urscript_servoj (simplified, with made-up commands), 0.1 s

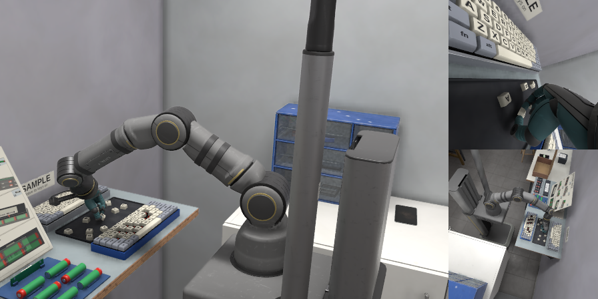R joints -8 51 0 73 134 -70 -94, 553 -51 10, -32 -17 -93, 45 -89 1, 6, tips 15 25 90, 15 51 92, 5 36 58. Torso joints 573. Base. Camera -237 980 635, 36 -88 -31, -92 -39 4
servoj([-0.1342, 0.8814, 0.0074, 1.2800, 2.3461, -1.2167, -1.6397])
rq_move(235)
set_thumb([0.015, 0.025, 0.090])
set_index([0.015, 0.051, 0.092])
set_middle([0.005, 0.036, 0.058])
set_torso([0.573])
set_base([0.000, 0.000, 0.0000])

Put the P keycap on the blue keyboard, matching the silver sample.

rq_move(242)
set_thumb([0.015, 0.027, 0.090])
set_index([0.015, 0.050, 0.092])
